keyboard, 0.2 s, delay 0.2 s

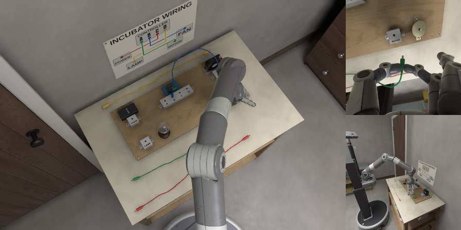R 233 1327 537, 9 99 -9, 96 -6 26, 4, tips 0 -17 158, 30 94 176, 0 10 161, -30 108 171. Base. Camera 1453, 0 94 35, 100 0 0

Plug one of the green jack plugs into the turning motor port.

> a5 r5 w7 k4 q7 l2 x4 middle 0 -1 -1
